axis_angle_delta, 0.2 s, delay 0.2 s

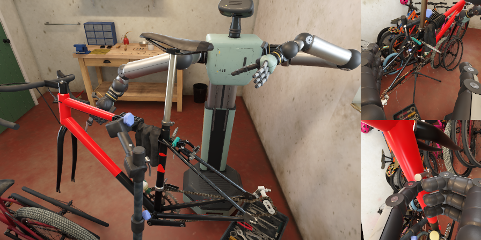R 488 -716 1150, 53 -57 -63, -73 7 -68, 0, tips 0 2 144, 23 11 108, 0 11 108, -23 11 108. L 469 -11 1397, 44 -82 -36, -90 -41 -16, 126, tips 0 76 145, 23 -74 147, 0 -74 147, -23 -74 147. Camera 1335 -250 1744, -83 -3 -55, -4 100 1

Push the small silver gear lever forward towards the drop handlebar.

right position: -1.2 -2.9 0.2; rotation: -0.88 -0.01 -0.48 0.5; thumb: 0.0 -0.3 0.1; index: 0.0 0.0 0.0; middle: 0.0 0.0 0.0; ring: 0.0 0.0 0.0
left position: -0.2 -0.1 0.0; rotation: 0.42 -0.91 -0.01 0.1
